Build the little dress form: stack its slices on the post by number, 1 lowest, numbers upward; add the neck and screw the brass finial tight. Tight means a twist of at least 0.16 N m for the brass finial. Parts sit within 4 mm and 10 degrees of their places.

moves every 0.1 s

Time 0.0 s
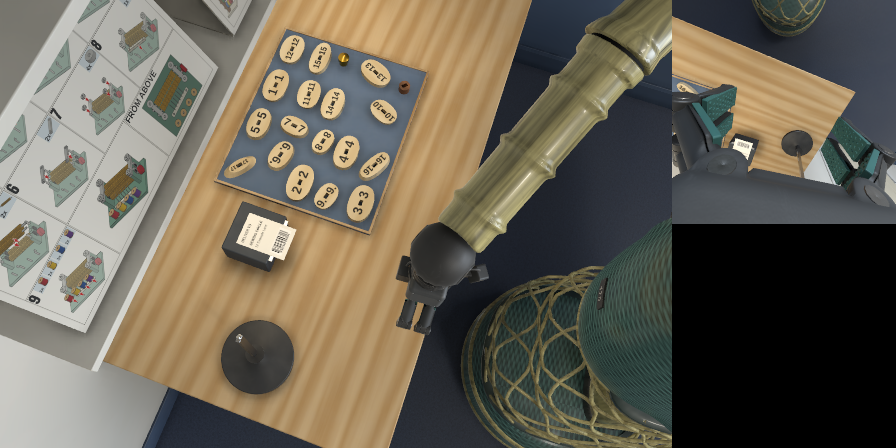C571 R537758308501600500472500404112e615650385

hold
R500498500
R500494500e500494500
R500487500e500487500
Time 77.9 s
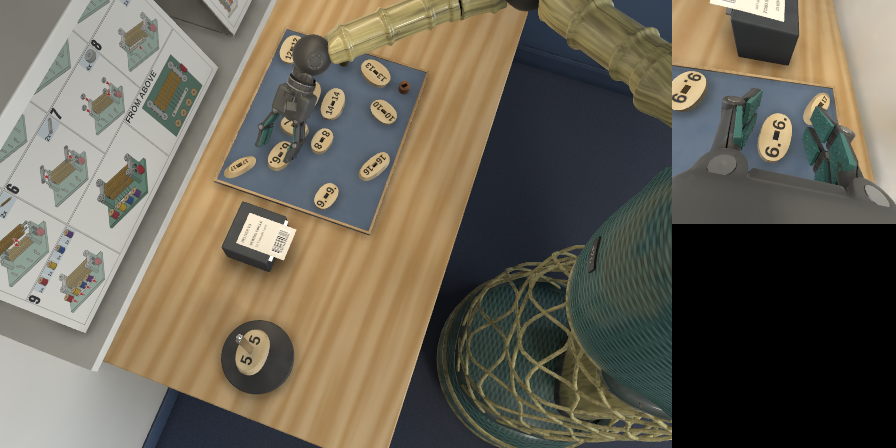C571 R467828409463571440415500552065e602764475

R501520502
R500518501500501500500
R500513500
R501508499
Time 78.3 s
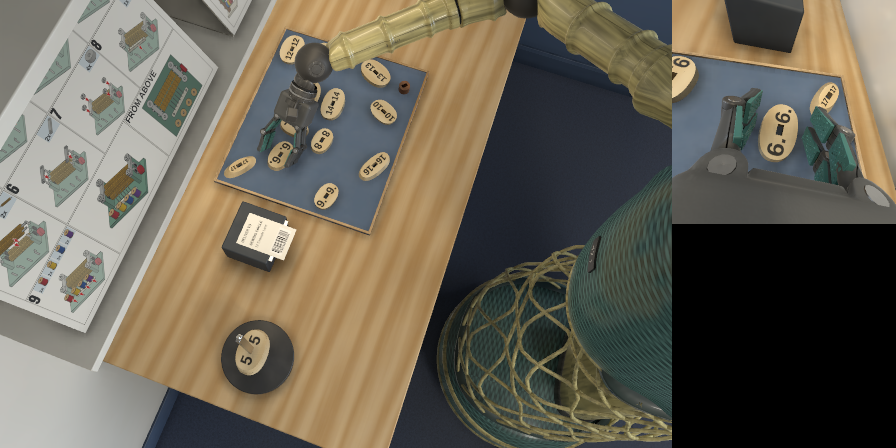C571 R467835410462571440415500553065e603768473

R500504500
R500502500
R500501500
hold
hold
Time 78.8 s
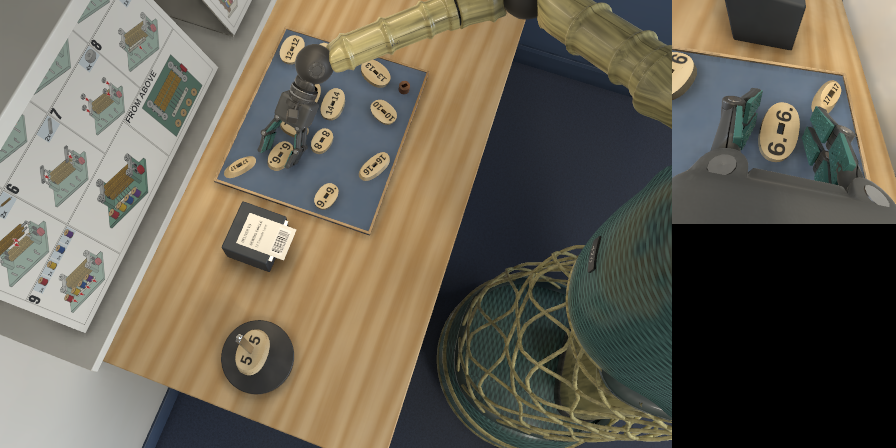C571 R467836410462571440415500553065e603768473

hold
R500500499500500500478
hold
hold
hold
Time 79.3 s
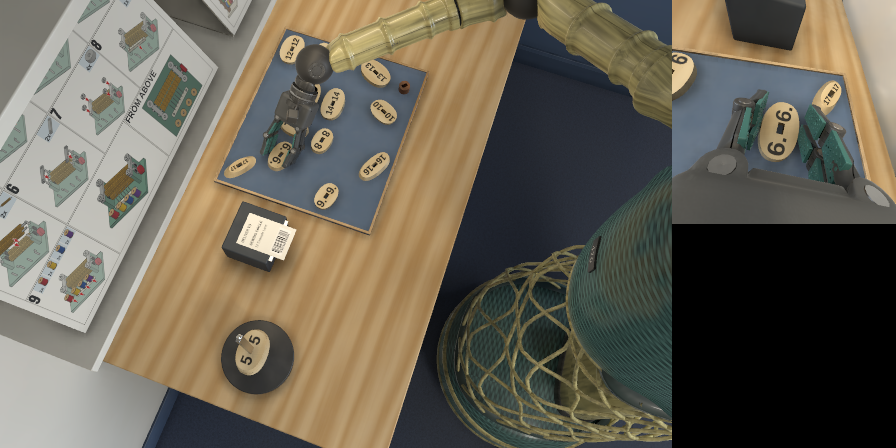C571 R467836410462571440415500553050e603768473

hold
hold
R500493499500500500490
R500481499
R499469494
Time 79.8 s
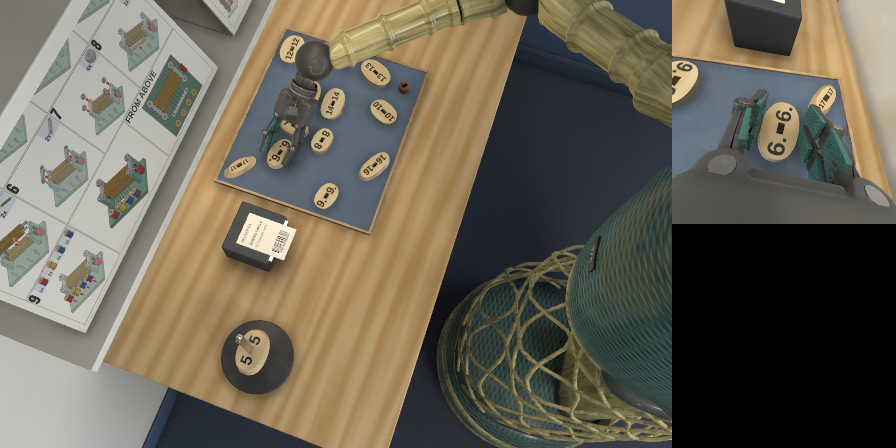C571 R467831410462570440416500554050e603767474

R499461484500499500500
R498461472500498500500
R498465461500497500500e486490497
R497469454500497500500e484493494
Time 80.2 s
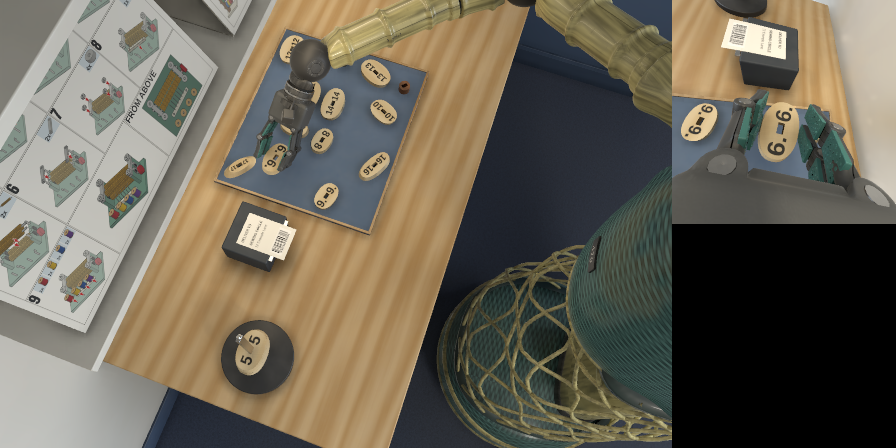C571 R466815396464571439414500551050e599760475

R497470453500497500500e480492492
R497470453500497500500e478490491
R497471453500497500500e477492489
R497471454500497500500e478491489
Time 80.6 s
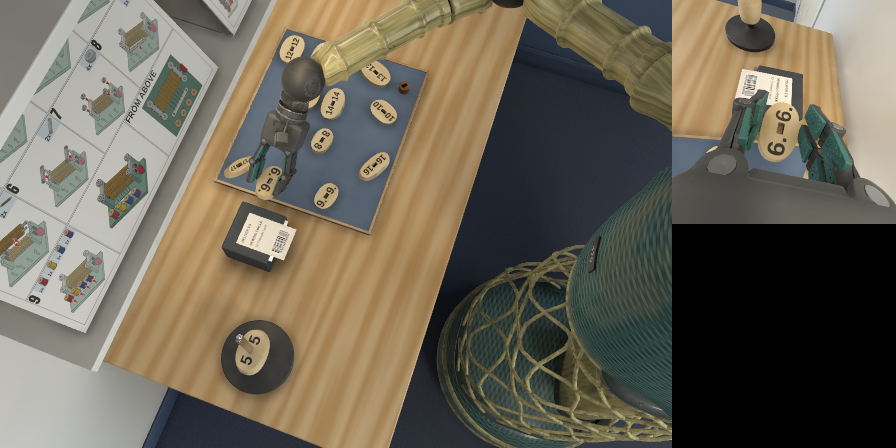C571 R465803376466571438412500547050e591756471

R497471454499497500500
R497471453499497500500
R496471453500497500500
R497471452500497500500
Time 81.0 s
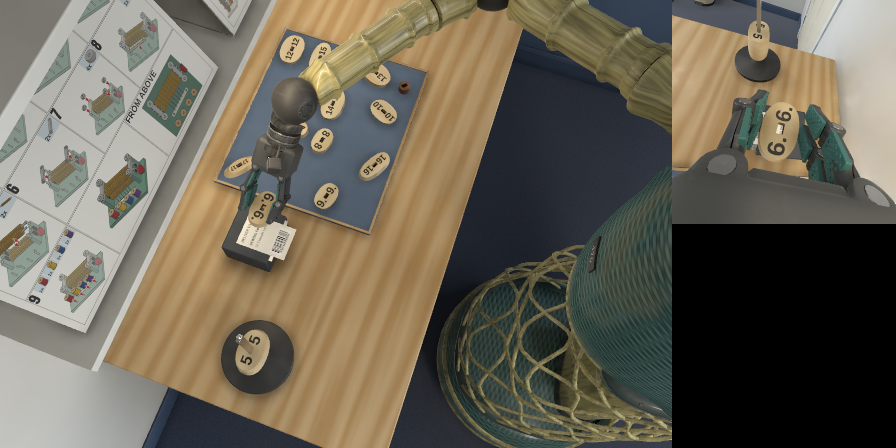C571 R463790356469571436410500543050e580751465

R497470453500497500500e473489481
R497471454500497500500e474491480
R497471454500497500500
R497470453500497500500
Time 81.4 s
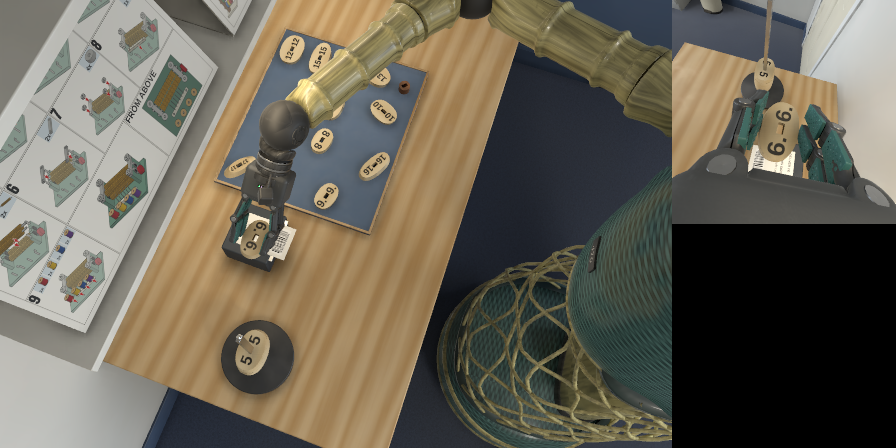C571 R462778336472571435408500539050e568746456

R497470453500497500500
R497471453500497500500
R497472453499497500500e474488472
R497475452e474488470
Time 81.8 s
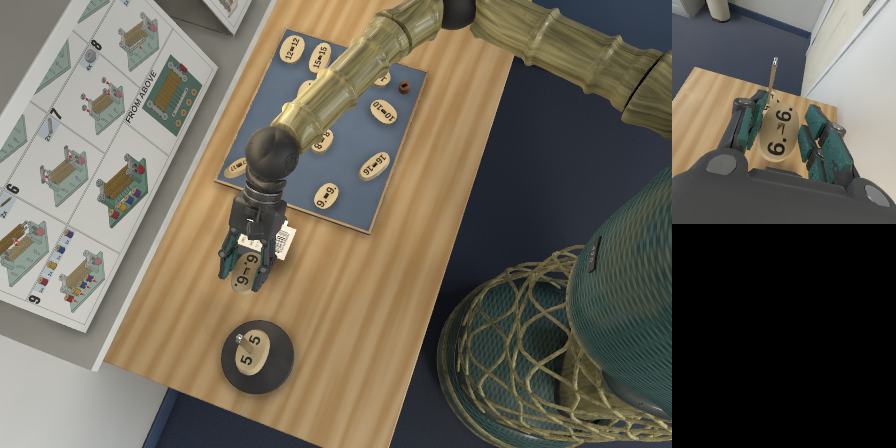C571 R461766316475571434406501535050e556739445

R497481449500499501500e474490467
R497486448500499501500
R498493450
R498499461
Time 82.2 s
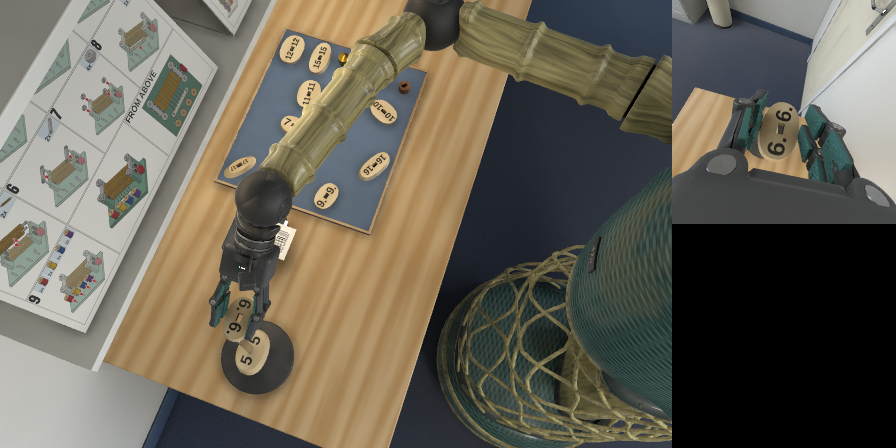C571 R459761295476571433406500534050e545735430

R498503475
R499505488
R499505496
hold
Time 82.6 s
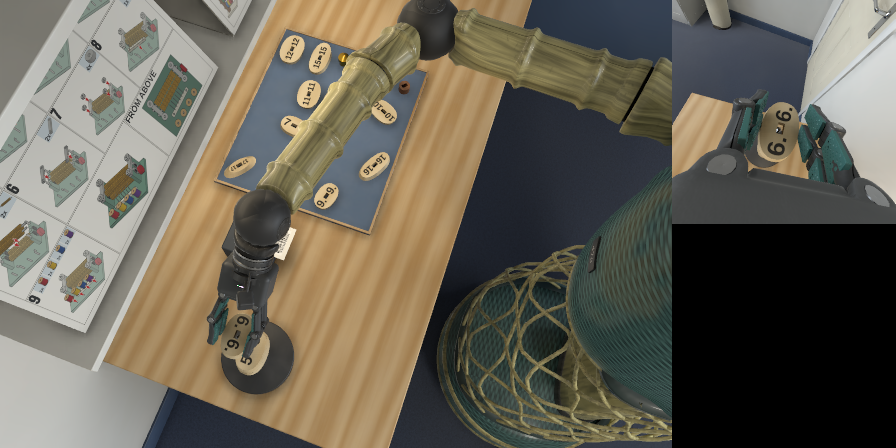C571 R459763290475570433406500534050e543736425

R500501499
hold
hold
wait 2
R499503499
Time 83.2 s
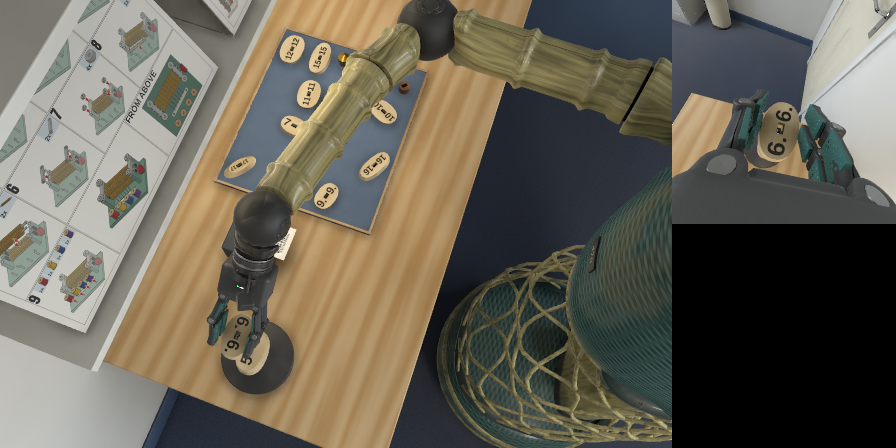C571 R459763290475570433406500534050e543736425

R498507499
R499510499
R500511500
R500510500
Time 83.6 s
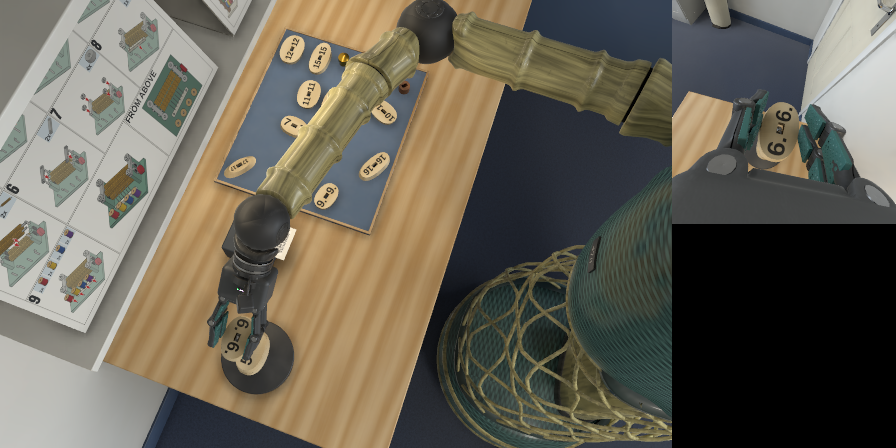C571 R458767289475570433406500534050e543738425

R500510500
R500517500e501512498
R500530499e503519499
R499537499e503521498
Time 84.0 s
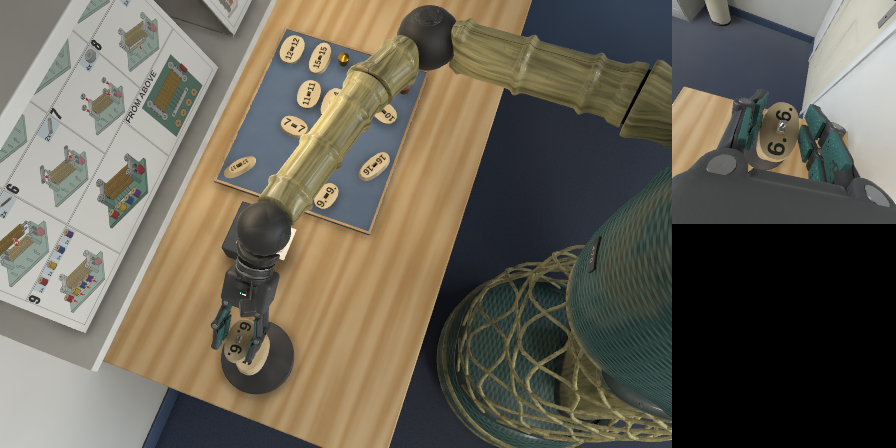C571 R458777289476570433406500534050e543742424

R500542500500500500500e504522498
R500546500e504524497
R499546500e505524497
R499543500e505523496
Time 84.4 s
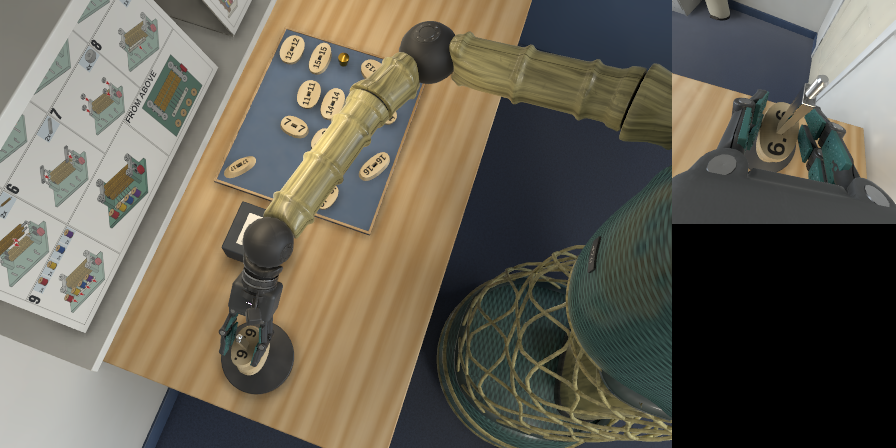C571 R458796289476570433406500534050e545752423

R499540500e504521495
R499531500
R499518500
R499509500
